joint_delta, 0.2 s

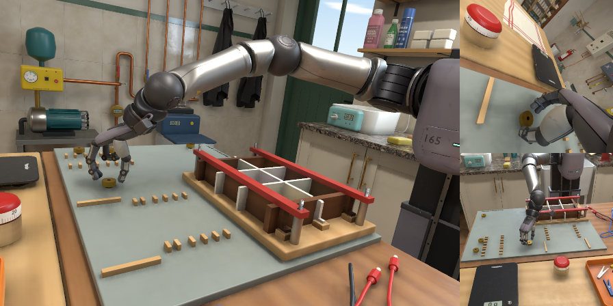R joints 105 35 42 55 88 47 -112, 667 -348 37, 0 -1 -100, 76 -65 0, 36, tips 13 15 105, 20 64 106, 5 64 105, -8 34 56. Torso joints 756. Base. Camera 803 257 261, -55 -80 -25, -83 54 12

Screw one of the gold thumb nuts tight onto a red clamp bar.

R493499496503492490519501t500500500i500500500m500500500r500500499
